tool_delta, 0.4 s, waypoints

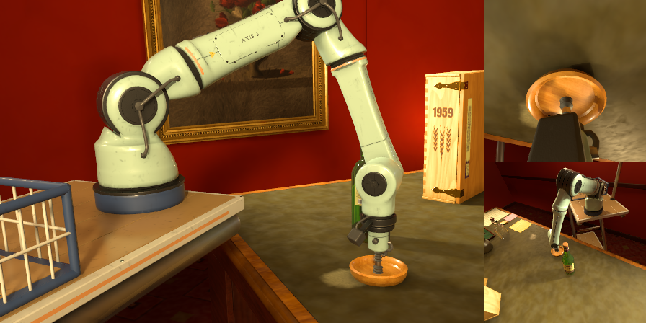R 260 435 942, 0 100 0, 88 0 -47, 0. Camera 441, -1 19 98, 100 5 0

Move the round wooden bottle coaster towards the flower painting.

R500498485500500500500
